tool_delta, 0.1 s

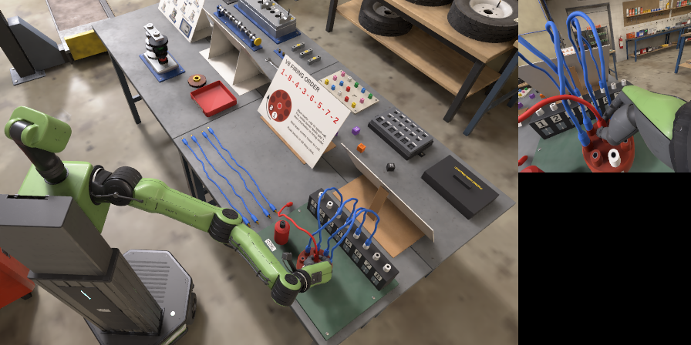R 186 1137 478, 3 72 69, 100 -1 -3, 2, tips 16 36 124, 16 61 125, 7 45 63, -10 43 55. Base. Camera 2113, 0 81 58, 100 0 0

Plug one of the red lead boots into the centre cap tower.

R492498509502500500498t507537479i508460476m500500500r500500500 B500500500
